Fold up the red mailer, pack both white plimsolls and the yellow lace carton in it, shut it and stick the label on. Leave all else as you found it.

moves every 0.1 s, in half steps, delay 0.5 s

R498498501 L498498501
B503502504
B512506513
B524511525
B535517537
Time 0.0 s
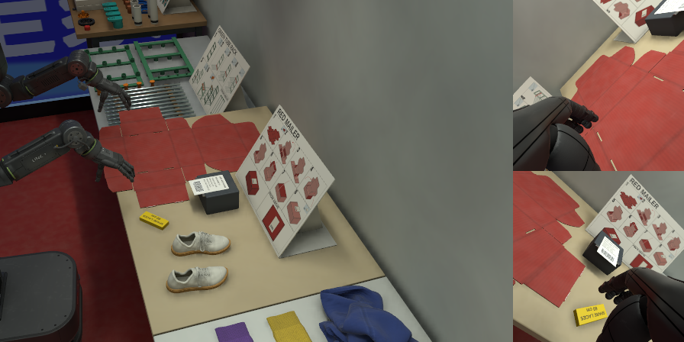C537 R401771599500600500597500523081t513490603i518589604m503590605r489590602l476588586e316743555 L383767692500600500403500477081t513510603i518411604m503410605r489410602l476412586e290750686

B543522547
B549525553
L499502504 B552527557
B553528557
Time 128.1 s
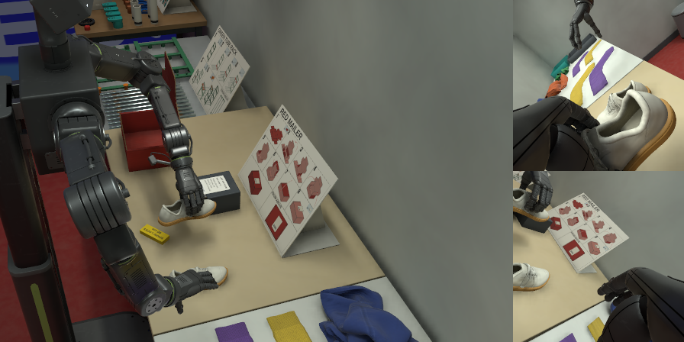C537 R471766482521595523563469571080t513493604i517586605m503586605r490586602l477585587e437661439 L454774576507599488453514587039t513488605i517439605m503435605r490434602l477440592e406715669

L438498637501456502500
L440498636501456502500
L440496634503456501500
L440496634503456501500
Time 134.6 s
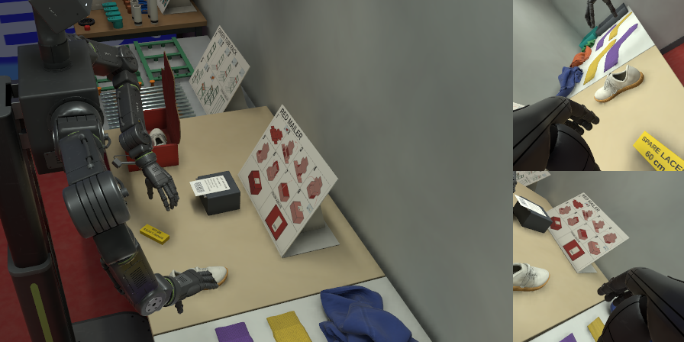C537 R471766482521595523563469571080t513493604i517586605m503586605r490586602l477585587e437661439 L438782581510599488432516571080t512507604i517415605m504414605r490414602l477417588e396714673

L578506383497532499500e610450364
L576506383499534498500
L572504391499532498500
L550500425499520498500e547452389
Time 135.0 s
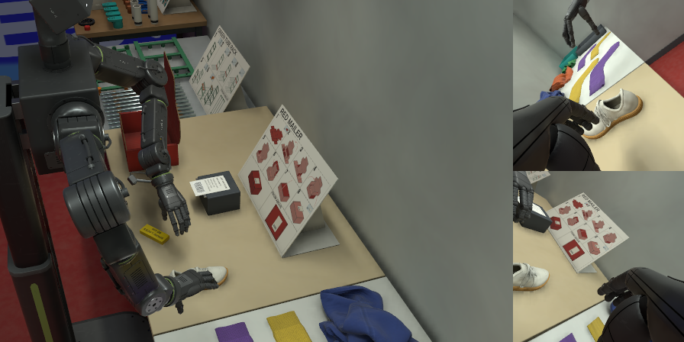C537 R472766482521595523563469571080t513493604i517586605m503586605r490586602l477585587e437661439 L452784556508599486451516586080t512507604i517415605m504414605r490414602l477417588e427716651

L526496464e519478446
Le502498487
hold
hold
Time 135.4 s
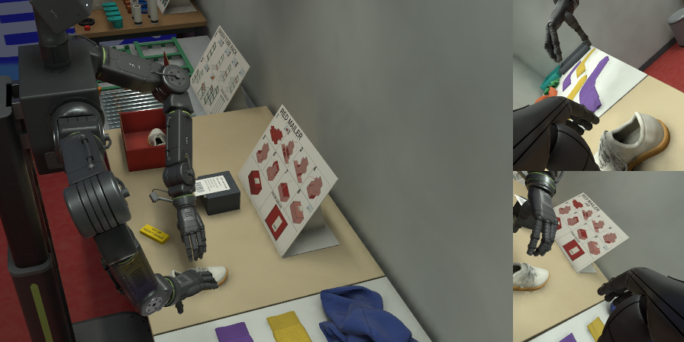C537 R472766482521595523563469571080t513493604i517586605m503586605r490586602l477585587e437661439 L464786537505599484468516593080t512507604i517415605m504414605r490414602l477417588e442709632

L498516501500502500500t500496500i500504500m500503500r500503500l500503501
L497534499t500494500i500506500m500505500r500505500l500505502
L497544499m500505500l500505502e489534485
L497548503t500495500i500505500m500505500r500505500l499506502e486536488
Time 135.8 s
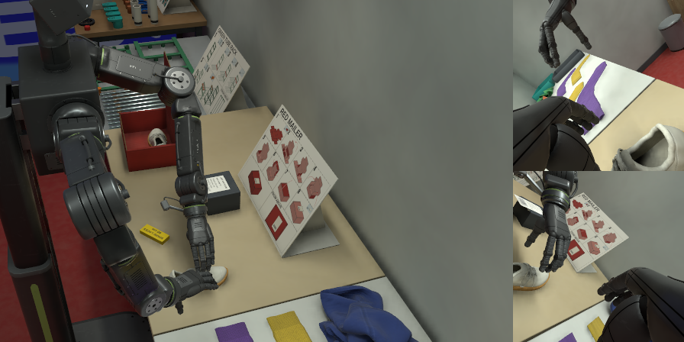C537 R471766482521595523563469571080t513493604i517586605m503586605r490586602l477585587e437661439 L469785530505599484473517595080t512507604i517415605m504414605r490414602l477417588e448703618

L497546503t500495500i500506500m500505500r500505500l499505501e486536483
L497546503t500494500i500506500m500505500r500505500l499504500e487530479
L496546501499502498500t500494500i500506500m500505500r500505500l500500499e488528475
L496544501t500495500i500506500m500505500r500505500l500498498e489524472
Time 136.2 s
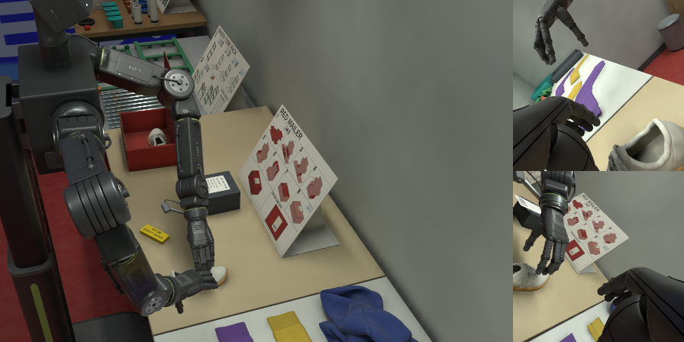C537 R472766482521595523563469571080t513493604i517586605m503586605r490586602l477585587e437661439 L469789530504599484474517595071t512503604i517420605m504418605r490417602l478423591e448704617

L498528501t500495500i500506500m500505500r500505500l499497498e493514479
Lt500495500i500505500m500505500r500505500l499497498e496506489
L498502501t500495500i500505500m500505500r500505500l499496498
Lt500495500i501500500m500505500r500505500l499493498
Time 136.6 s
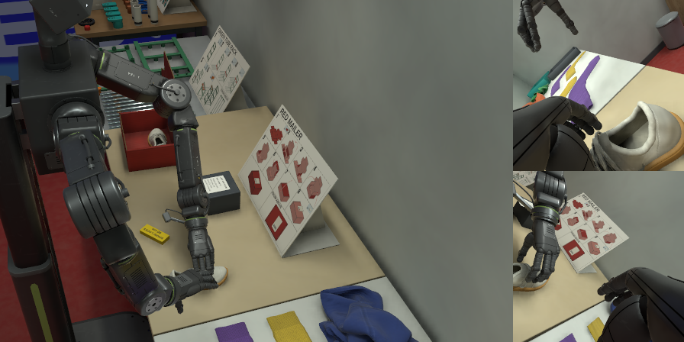C537 R472766482521595523563469571080t513493604i517586605m503586605r490586602l477585587e437661439 L469798530504599483474517595059t512497604i517426605m504424605r490423602l477432593e445710614

Lt500495500m499500500r500505500l499493498
Lm500499500r500499500
Lr500499500
Lt500494500
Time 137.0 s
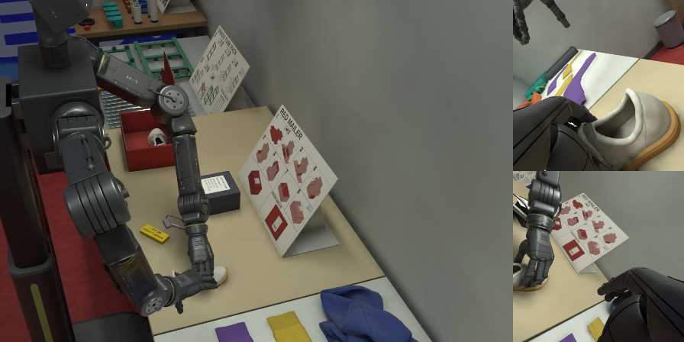C537 R471766482521595523563469571080t513493604i517586605m503586605r490586602l477585587e437661439 L469803530504599483475517595049t512493604i517432605m504430605r490429602l478432593e444713611

hold
hold
Lt501489500i499505500m500503500r500501500
Lt502478497i499511499m500506499r500503500l500498499
Lt503468492i499517497m500509498r500504500
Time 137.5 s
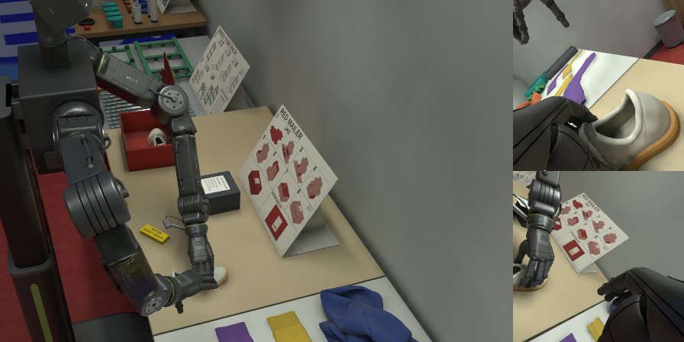C537 R471766482521595523563469571080t513493604i517586605m503586605r490586602l477585587e437661439 L469803530505599484475517595049t512492604i518431605m504430605r490429602l477428592e444713611

hold
Lt503468491i500516497m500509498r500504499
L498488501i500516497r500505499
L498458501t502469491i500517497m500509499e503492530
L494424506498494501500t501473493i499515497e489508573
L484392522499482503500t499482496i499511498m500507499
L478382551498472501500t500480496i499512498
L471394587499466498500t500477495i500514498m500508499r500505500
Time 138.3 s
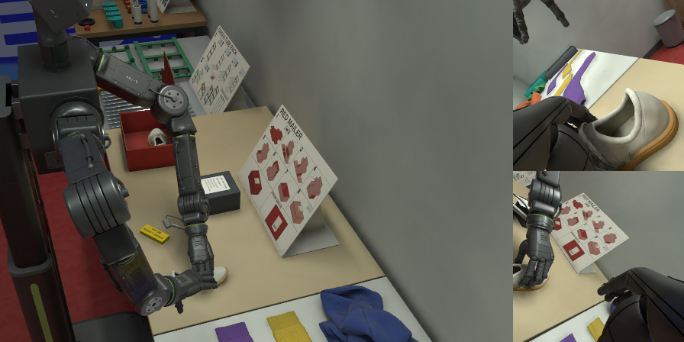C537 R471766482521595523563469571080t513493604i517586605m503586605r490586602l477585587e437661439 L469803530504599484475517595042t513488604i518434605m504432605r490431602l478429593e444713611

L462422611499462498500t500473493i500515497m500508498
L454448626499462498500t500471492
L449464631500462500500r501505499
L446472635500464500500e392500610
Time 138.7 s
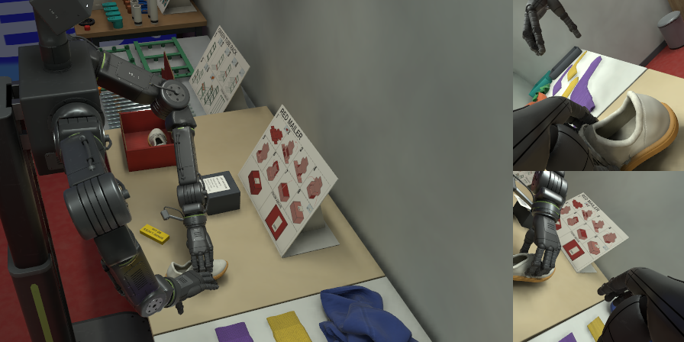C537 R472767481521595523563469571080t513493604i517586605m503586605r490586602l477585587e437661439 L467789532504599484469516594039t513485604i517435605m503433605r489432602l478428593e439717628

L444476635500464500500e388486603
L444478635500464500500e381476594
L444482633500464500500e374468586
L442488634500464500500e369458575
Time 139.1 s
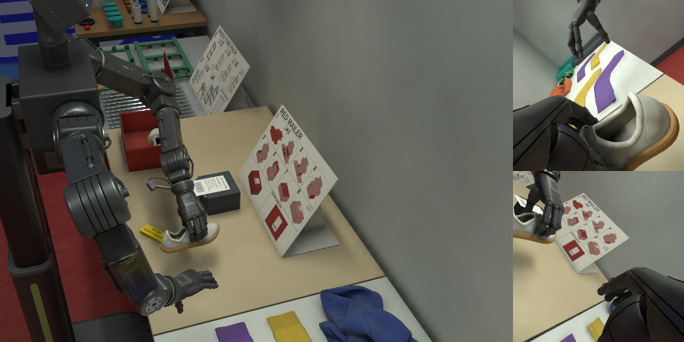C537 R471766482521595523563469571080t513493604i517586605m503586605r490586602l477585587e437661439 L462777549508599485451517586038t513486604i518436605m503433605r489432602l478428593e427721646

L440492634500462500500e366446566
L440494634500462500500
L440494634500464500500
L440496634501464502500
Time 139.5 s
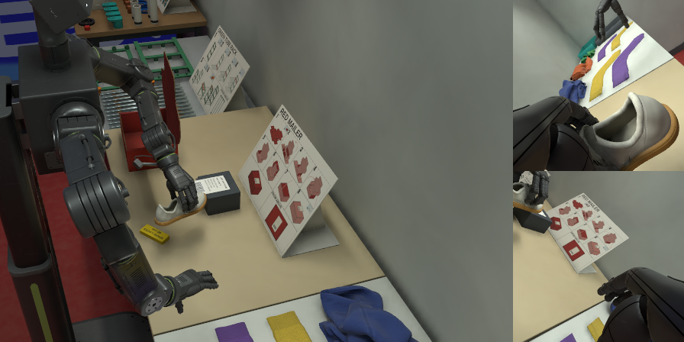C537 R472766482521595523563469571080t513493604i517586605m503586605r490586602l477585587e437661439 L452771576512598487431518571038t513486604i518436605m503433605r490433602l478428592e401718669

L440496634501464502500
L442496634500464500500
L441496632502464499500
L441498632502464499500
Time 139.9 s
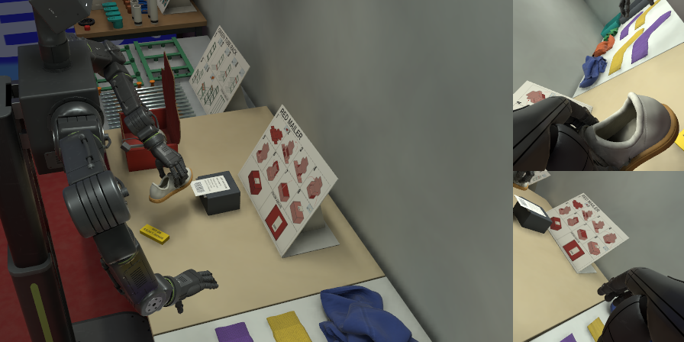C537 R471766482521595523563469571080t513493604i517586605m503586605r490586602l477585587e437661439 L442770600515598490417518553038t513485604i518436605m503433605r490433602l478427592e377707680

L441498632501464502500
L441496632500464500500
L441496632500464500500t499472491r500505500e457430482
L441498632500464500500
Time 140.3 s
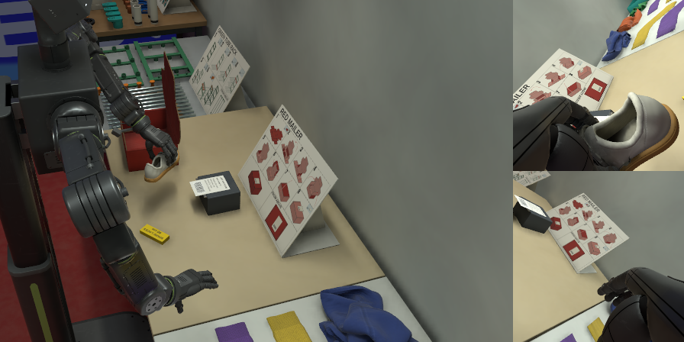C537 R471766482521595523563469571080t513493604i517586605m503586605r490586602l477585587e437661439 L433769622516598493408518535038t513485604i518436605m503433605r490433602l478427592e362694683

L441504632500464500500
L437514631500462500500
L435526627500462500500
L436538623500462500500
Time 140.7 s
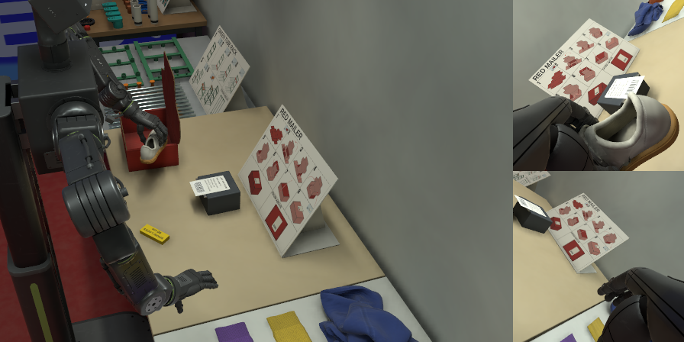C537 R471766482521595523563469571080t513493604i517586605m503586605r490586602l477585587e437661439 L422769649517598498402517511038t513485604i518436605m503433605r490433602l478427592e350673682

L446538601500470500500
L467524561503482501500t502473492
L486508523503492501500
hold
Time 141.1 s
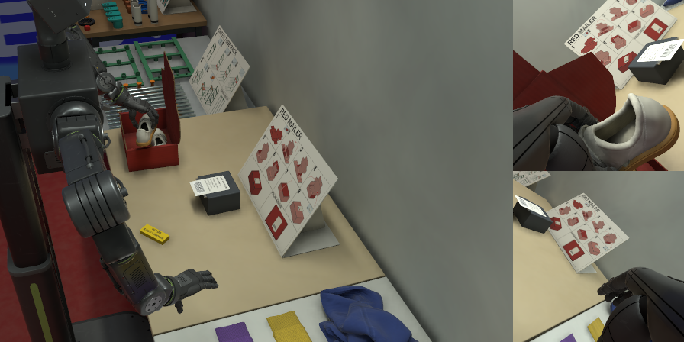C537 R471766482521595523563469571080t513493604i517586605m503586605r490586602l477585587e437661439 L413770670518598501402518492038t511485604i518436605m503433605r489432602l478427592e345668679

hold
hold
hold
L500500500
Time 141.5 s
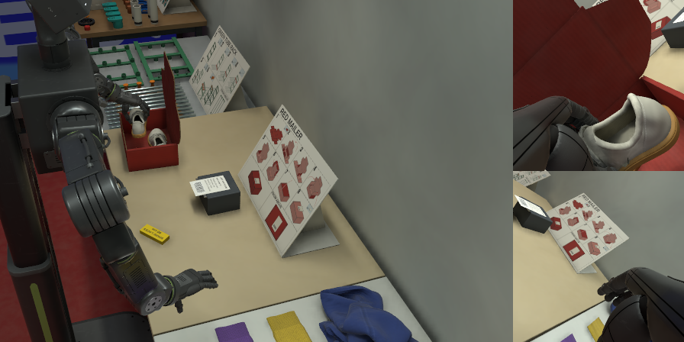C537 R471766482521595523563469571080t513493604i517586605m503586605r490586602l477585587e437661439 L403776689517598504405517474038t511485604i518436605m503433605r489432602l478427592e344669679

L502502499
hold
L501500497
hold
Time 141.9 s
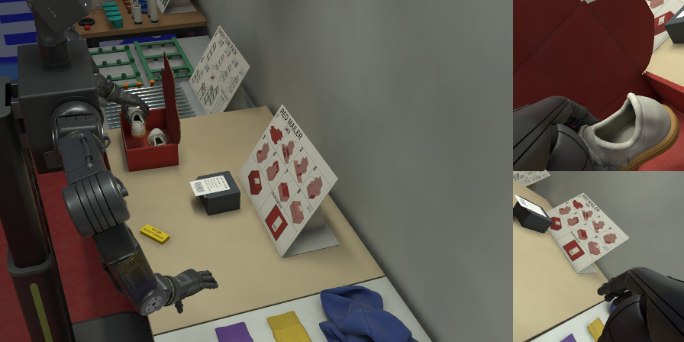C537 R471766482521595523563469571080t513493604i517586605m503586605r490586602l477585587e437661439 L403776689516599505405517473038t511485604i518436605m503433605r490432602l478427592e344669679

hold
hold
L497540499
L496582499
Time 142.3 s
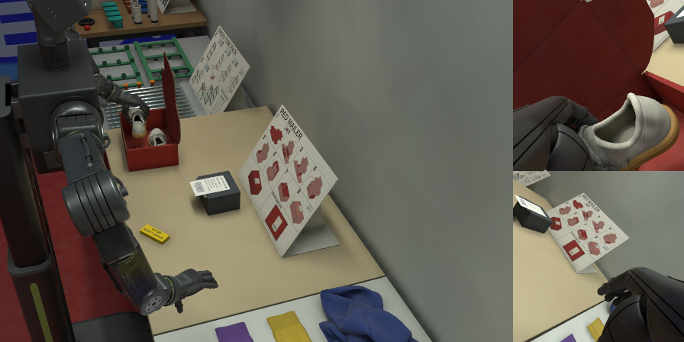C537 R471766482521595523563469571080t513493604i517586605m503586605r490586602l477585587e437661439 L403776689516599505405517473038t511485604i518436605m503433605r490432602l478427592e345669679

L496610499
L498612501
L498592501
L497568499
L497536499
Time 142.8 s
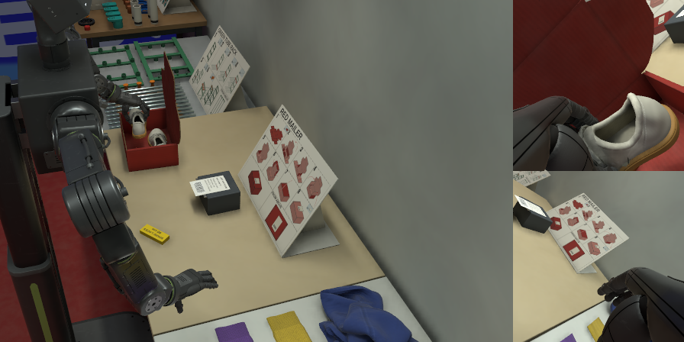C537 R471766482521595523563469571080t513493604i517586605m503586605r490586602l477585587e437661439 L403780689516599505405517473038t511485604i518436605m503433605r489432602l478427592e348675681

Lt503472492m501508499r499505499
hold
hold
hold
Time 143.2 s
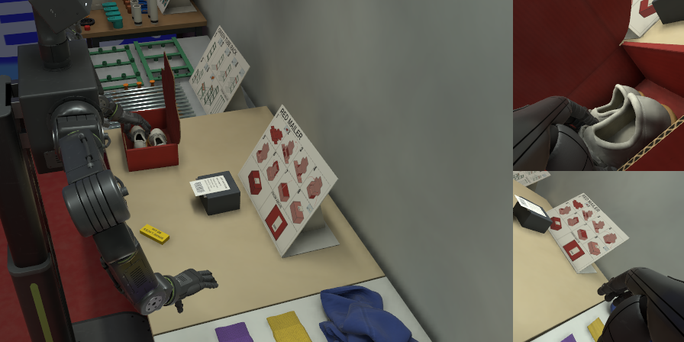C537 R471766482521595523563469571080t513493604i517586605m503586605r490586602l477585587e437661439 L403797689517599504405517473038t511485604i518436605m503433605r489432602l478427592e355687683

hold
L500506500e495510497
Le488508495
hold
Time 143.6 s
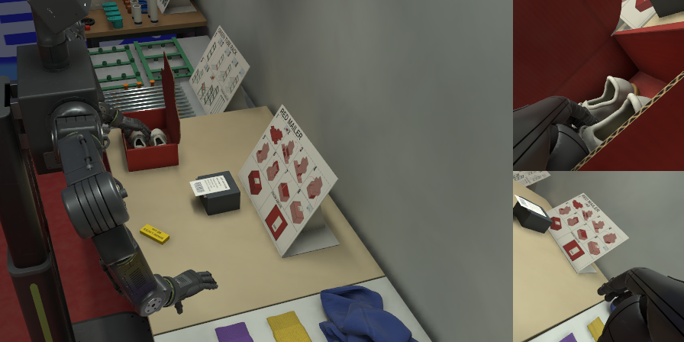C537 R471766481521595523563469571080t513493604i517586605m503586605r490586602l477585587e437661439 L403801689517598505405518473038t511485604i517436605m504433605r489432602l478427592e357691683

L498504501e486508494
Le486510494
Le483510493
Le483510493
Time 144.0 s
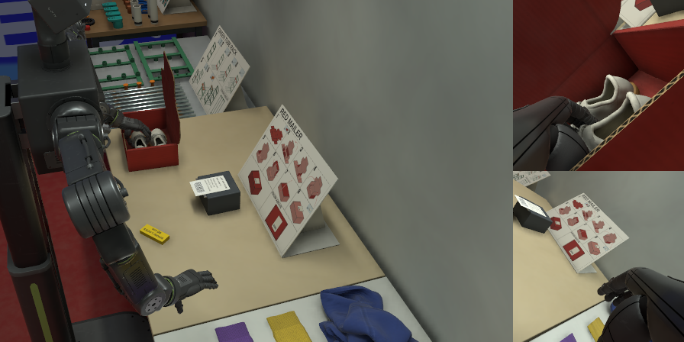C537 R471766482521595523563469571080t513493604i517586605m503586605r490586602l477585587e437661439 L403802689516599505405517473038t511485604i518436605m504433605r489431602l478427592e357691683

Le481510491
Le478512490
Le475512489
Le475514487
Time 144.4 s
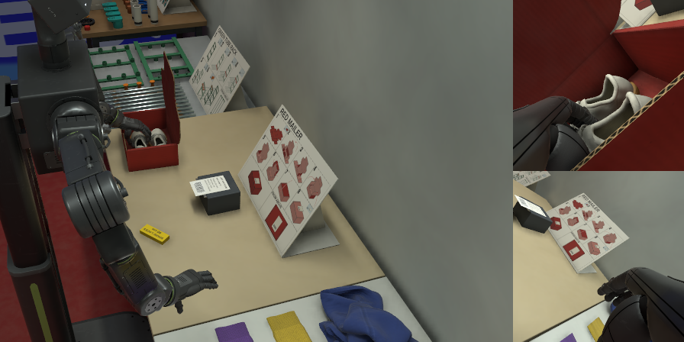C537 R471766482521595523563469571080t513493604i517586605m503586605r490586602l477585587e437661439 L403802689516599505405517473038t511485604i518436605m504433605r488431602l477427592e354692682

Le470514484
Le464518480
Le456528472
Le447532464
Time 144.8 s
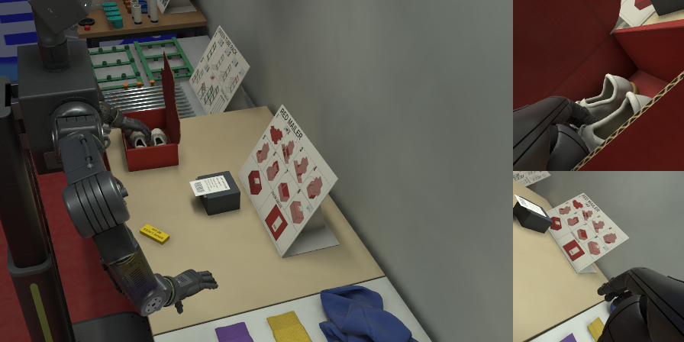C537 R471766482521595523563469571080t513493604i517586605m503586605r490586602l477585587e437661439 L403802689516599505405516473038t511485604i518436605m504433605r488431602l477427592e350693680

Lt503476494i500514498m499508498r501505500e439540454
L498502501t501489498i500506499m500504499r500502500l500499500e452532461
L498500501t500501500i500500499m501500500r499500500e471518476
L498478501i500499500m501499500r500499500
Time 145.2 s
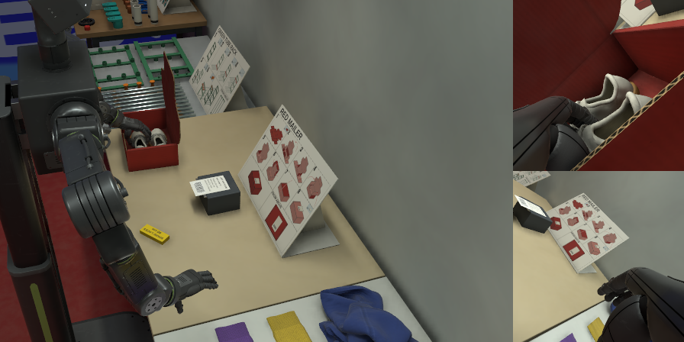C537 R471766482521595523563469571080t513493604i517586605m503586605r490586602l477585587e437661439 L403802689516599505405516473038t511485604i518436605m504433605r488431602l477427592e345695677

L500450500t500502500i500499500m500499500r500499500l500498499
L505428496499500498500t500501500i500498500m500498500r500498500l500498499e440480462
L505418496t500504500i500497500m500496500r500496500l500496499e407516418
L499414492502512499500t500510500i500491500m500491500r500491500l500492497e405536400
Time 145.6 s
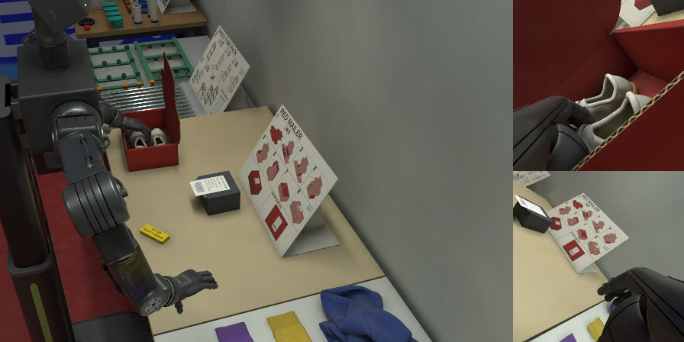C537 R471766482521595523563469571080t513493604i517586605m503586605r490586602l477585587e437661439 L403802689516599505405516473038t511485604i518435605m503432605r489431602l478427592e337699672

L502414480504530501500t501515500i500486500m499487499r501487500l500489495e434528418
L510422459504546501500t501517500i500484500m499485500r501485500l499491495e457526436
L523444432504558501500i500490500m499491500r501491500e475536447
L529468411503562503500m500497500r500497500l499496498e490534468
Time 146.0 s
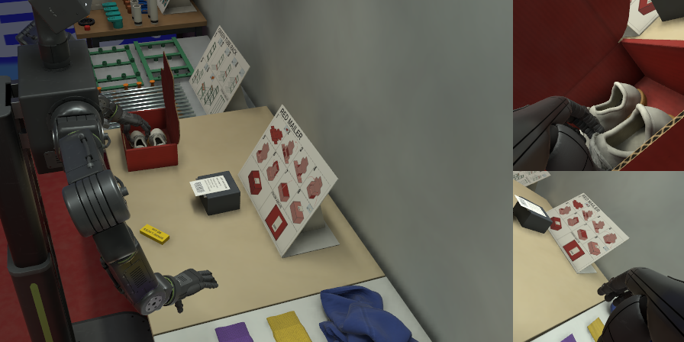C537 R472766482521595523563469571080t513493604i517586605m503586605r490586602l477585587e437661439 L403794689516599504405517472043t511487604i518433605m504430606r488429602l477425591e327697666

L530490396503564503500r500502500e506522494
L531504392503566503500
L532510389503566503500l500499500
L532514389503566503500l500502501
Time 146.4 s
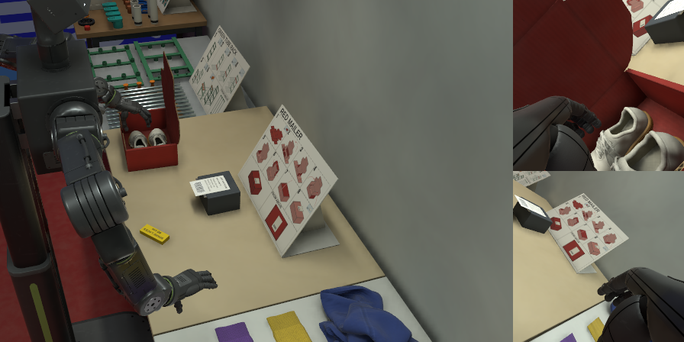C537 R471766482521595523563469571080t513493604i517586605m503586605r490586602l477585587e437661439 L403780686516599504402516486071t512501604i518419605m504417605r489416603l477416588e319700655

L531514387503566503500
L531514387503566503500
L532512389503566503500
L530512390503566503500
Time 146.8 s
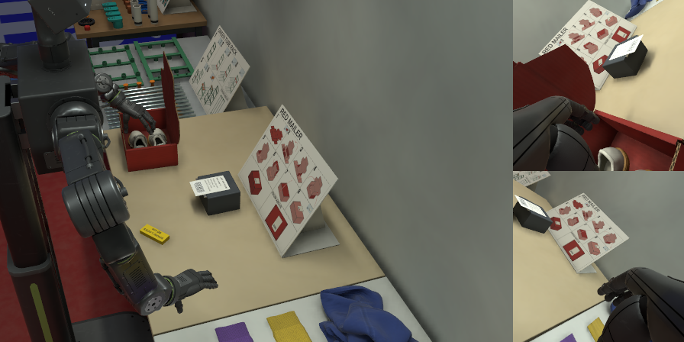C537 R471766482521595523563469571080t513493604i517586605m503586605r490586602l477585587e437661439 L409777666514599501405514530080t512508604i518415605m504415605r489414603l476412586e320704654

L528512390503564503500
L526514391503564503500
L528514390503566503500
L528512390505566503500
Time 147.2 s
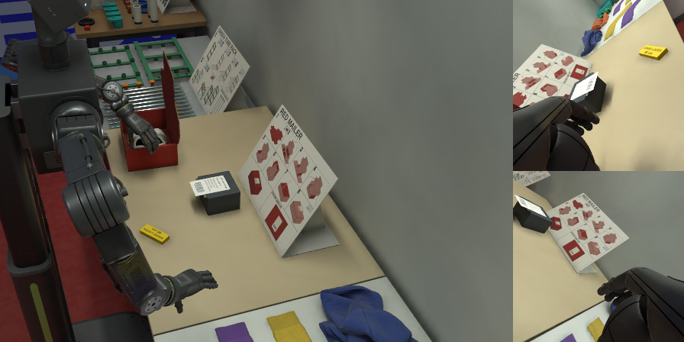C537 R471766482521595523563469571080t513493604i517586605m503586605r490586602l477585587e437661439 L414780646512599498425510565080t512508604i518415605m504415605r489414603l476414587e329705664

L530512388505566503500
L530512388503564503500
L531512387503566503500e619576466
L530512390504564505500e637554475
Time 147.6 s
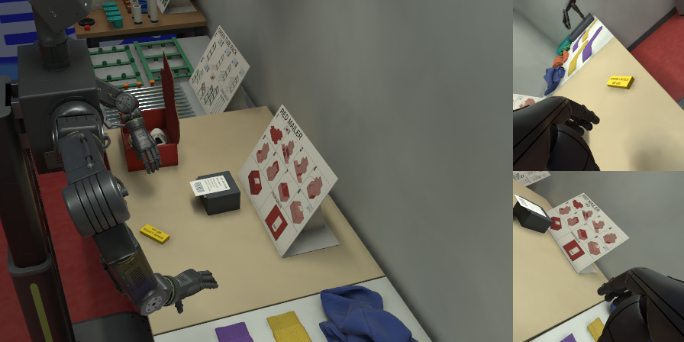C537 R471766482521595523563469571080t513493604i517586605m503586605r490586602l477585587e437661439 L419782629509600497451507587080t512508604i518415605m504415605r489414603l476414587e340711668

L529512392505564503500e650536478
L529512392505564503500e658524469
L527512393505564503500e663514457
L524510404503558503500e650502450
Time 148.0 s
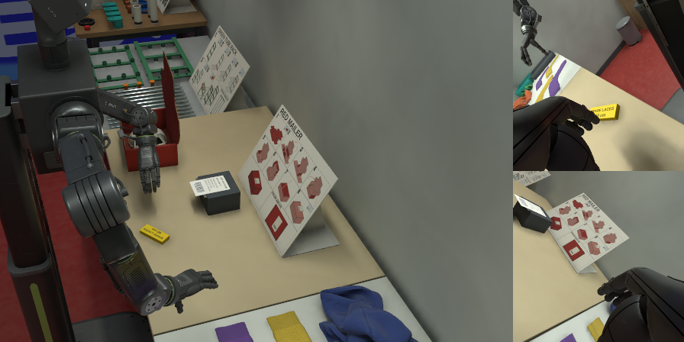C537 R471766482521595523563469571080t513493604i517586605m503586605r490586602l477585587e437661439 L424785606505600497494504600080t512508604i518415605m504415605r489414603l476414587e360732660

L514506439503538503500e598496465
hold
hold
hold
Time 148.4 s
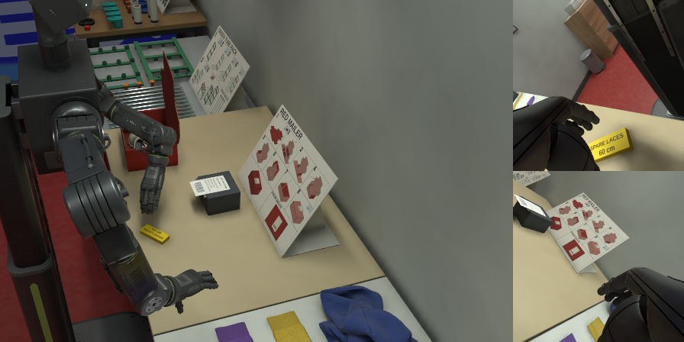C537 R472766482521595523563469571080t513493604i517586605m503586605r490586602l477585587e437661439 L430788586502600499534501594080t512508604i518415605m504415605r489414603l476414587e388738654

hold
hold
L500518500t500498500i500501500m500501500l500498499e507496502
L498534501t500492500i500507500m500507500r500506500l500502501e513492502
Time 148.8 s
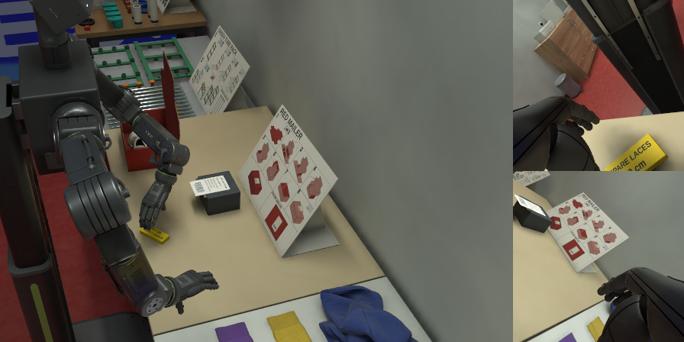C537 R472767481521595523563469571080t513493604i517586605m503586605r490586602l477585587e437661439 L433789575500600501553500585080t512508604i518415605m504415605r489414603l476414587e400737650

L498546501t500487500i500512500m500512500r500511500l501507504e518490503
L496546501t500487500i500512500m500512500r500511500e517492501
L496548501t500488500i500511500m500512500r500511500l500506503e511498496
L499546503t500487500i500512500m500512500r500511500l500508502
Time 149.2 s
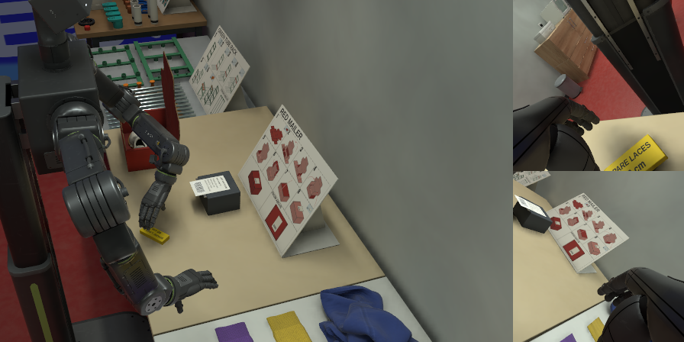C537 R472766482521595523563469571080t513493604i517586605m503586605r490586602l477585587e437661439 L432789576500600500553500585080t512507604i518415605m504415605r489414603l476414587e401737650

L498546501t500487500i500512500m500512500r500511500l500509502
L498544501t500497500i500501500m500500499l500512501
L496530501t501493499i500502499m500501499r500507500l500512500
Lt500502500i500501500m500504500r500504500l500503500
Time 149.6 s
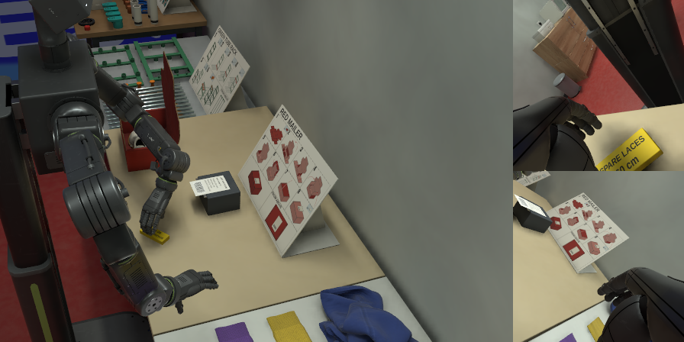C537 R472766482521595523563469571080t513493604i517586605m503586605r490586602l477585587e437661439 L432797576499600500553500585055t513494604i518427605m504427605r489425603l477420590e404736650

Lt500498500i500505500m500503501r500506500l500504500
L498500501t500494499i500506500m500503500r500502499l500505500
Lt501488498i500507499r500502499
Li500505499
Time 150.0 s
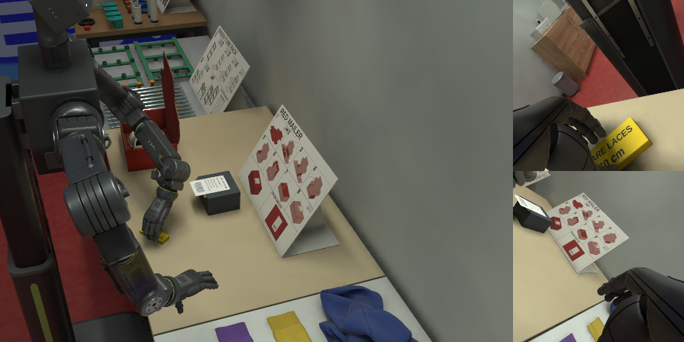C537 R472766482521595523563469571080t513493604i517586605m503586605r490586602l477585587e437661439 L433805576499600500553500585035t512484604i518436606m504436605r489437603l477432592e403738647

Lt501487497i500507498m500504499r500501500l500503500
hold
Lt500488498
Lt500489498i499508499
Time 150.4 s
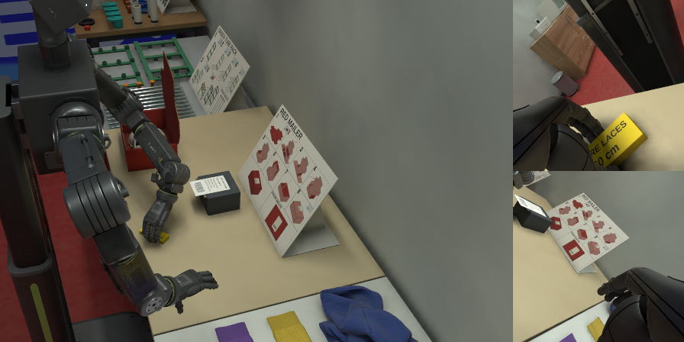C537 R471766482521595523563469571080t513493604i517586605m503586605r490586602l477585587e437661439 L432806576500600500553500585032t513484604i518439605m504439605r489440602l477439592e403738647

hold
hold
hold
L498470501
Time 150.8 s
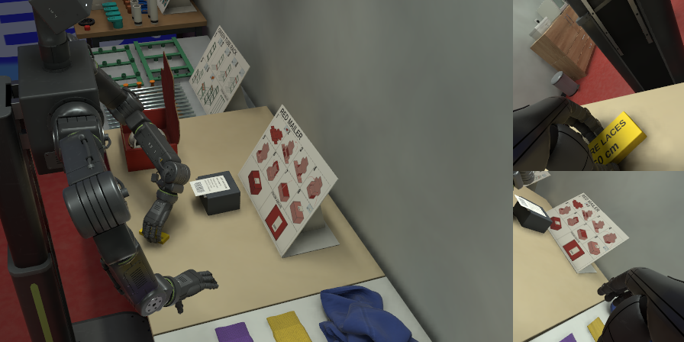C537 R472766482521595523563469571080t513493604i517586605m503586605r490586602l477585587e437661439 L432806576500600500553500585030t513482604i518439605m504439605r489440602l477443592e403738647

L499436503499498498500
L495396512500490500500
L491376526500480500500e498448568
L482380556500474500500e480434588
L473398586500470500500e449426598
L467426615499470503500e418422597
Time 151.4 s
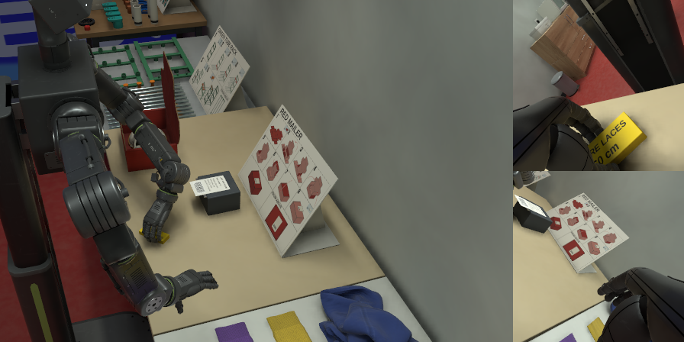C537 R472766482521595523563469571080t513493604i517586605m503586605r490586602l477585587e437661439 L432803576500600500553500585030t513482604i517439605m504439605r489440602l477443592e403737649

L466450632499470503500e396418590
L467472642501470502500e388416575
L469484646500470500500
L471490648500470500500
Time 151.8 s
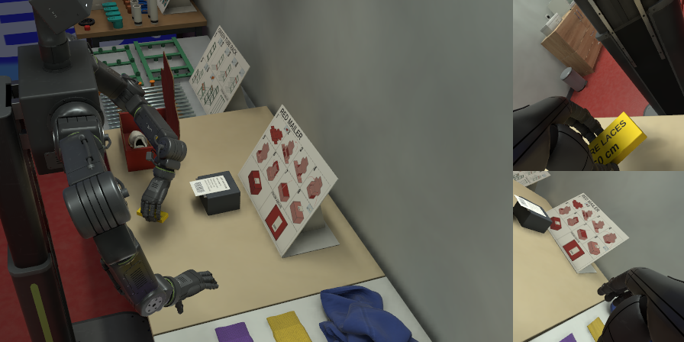C537 R472766482521595523563469571080t513493604i517586605m503586605r490586602l477585587e437661439 L431785580501600500545499589030t513482604i517439605m504439605r489440602l477443592e402730659

L473494647500470500500
L473496647503470501500
L473496647503470501500
L473496647503470501500t499488498
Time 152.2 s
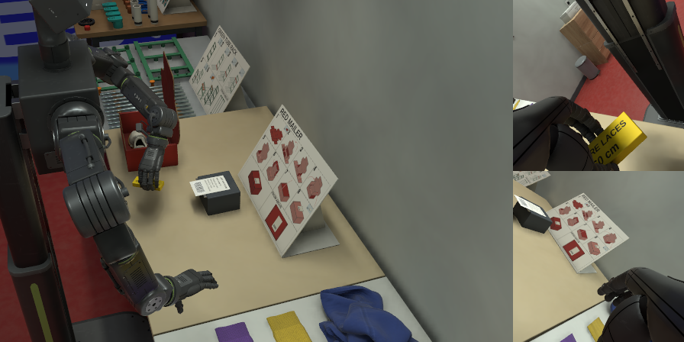C537 R471766482521595523563469571080t513493604i517586605m503586605r490586602l477585587e437661439 L426775602500600500527500596030t513482604i517439605m504439605r489440602l477443592e385715675

L473498647500470500500
L475504646500470500500
L479516645502470499500
L484530641502472499500
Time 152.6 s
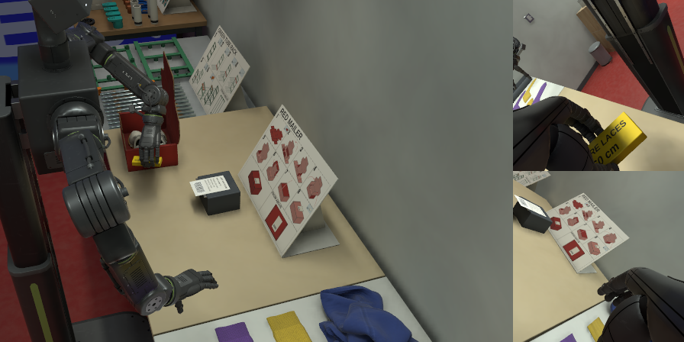C537 R471766482521595523563469571080t513493604i517586605m503586605r490586602l477585587e437661439 L421773632500600500506500600030t513482604i517439605m504439605r489440602l477443592e365694684

L487540632502472499500
L490532589
hold
L499504509503498501500
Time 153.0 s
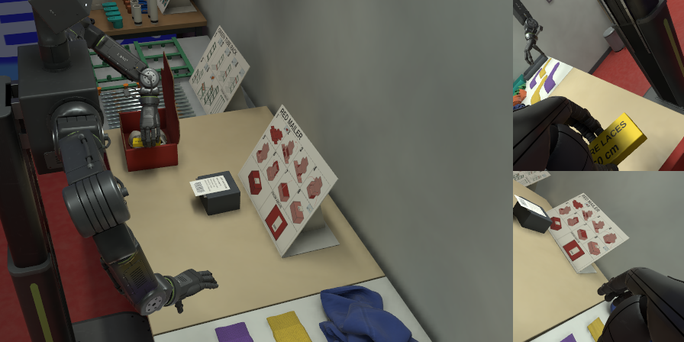C537 R471766482521595523563469571080t513493604i517586605m503586605r490586602l477585587e437661439 L417773655500600499489501599030t512482604i517439605m504439605r489440602l477443592e359686684

hold
hold
L499470496t501491498i500505499m500502500
L497446499t500497500i500502500m500501500r500501500
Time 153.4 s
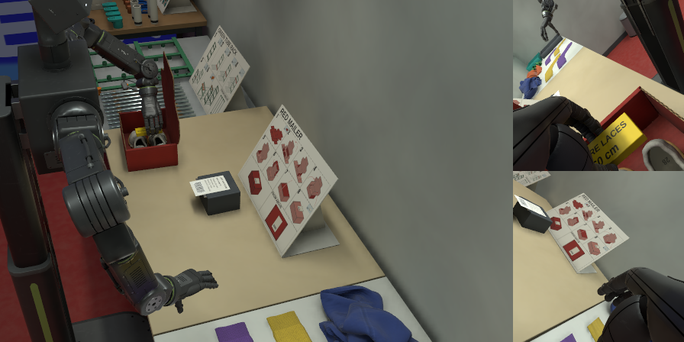C537 R471766482521595523563469571080t513493604i517586605m503586605r490586602l477585587e437661439 L415779679500600499472501596030t512482605i517440605m504439605r489440602l477443592e359687684

L497450499t500501500i500499500m500499500r500499500l500499500
Lt500501500i500499500m500499500r500498500l500498500
Lt500501500i500498500m500498500r500497500l500497500
Lt500502500i500497500m500497500r500497500l500497500
